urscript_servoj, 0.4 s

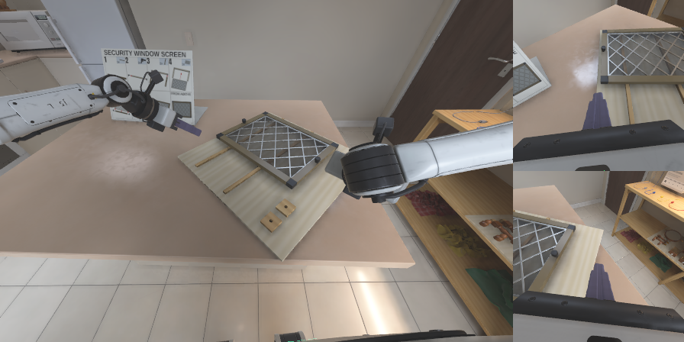R joints 111 48 -116 137 -123 104 131, 437 -304 974, 52 -50 -69, -70 -72 -1, 0. L joints 97 36 -103 65 -65 44 -21, 707 163 977, 48 -48 -73, -67 -74 5, 0. Torso joints 344. Base. Head -5 45. Camera 151 -7 1316, 70 -6 -71, -9 -100 0
servoj([1.9388, 0.8366, -2.0295, 2.3898, -2.1464, 1.8091, 2.2871]) # right
rq_move(255) # right
servoj([1.6878, 0.6323, -1.7957, 1.1379, -1.1287, 0.7690, -0.3624]) # left
rq_move(255) # left
set_torso([0.344])
set_base([0.000, 0.000, 0.0000])
set_head([-0.0870, 0.7856])

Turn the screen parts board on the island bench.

servoj([1.8640, 0.7297, -2.0656, 2.3667, -2.1072, 1.8652, 2.4911]) # right
rq_move(254) # right
servoj([1.5105, 0.4870, -1.6050, 0.7058, -0.9534, 0.9002, -0.9002]) # left
rq_move(254) # left
set_base([0.000, 0.000, 0.0001])
set_head([-0.0841, 0.7858])
